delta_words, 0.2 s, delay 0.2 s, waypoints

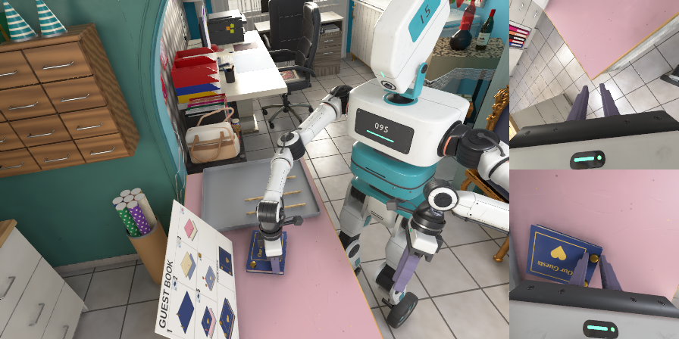R -28 880 590, 0 100 0, 5 0 -100, 27. L 295 753 430, -29 91 -28, 34 38 86, 27. Base. Camera 917, -7 62 78, 99 11 0

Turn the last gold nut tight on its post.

R right 3 ccw 10 close 1 L right 0 tipaway 0 B500500500
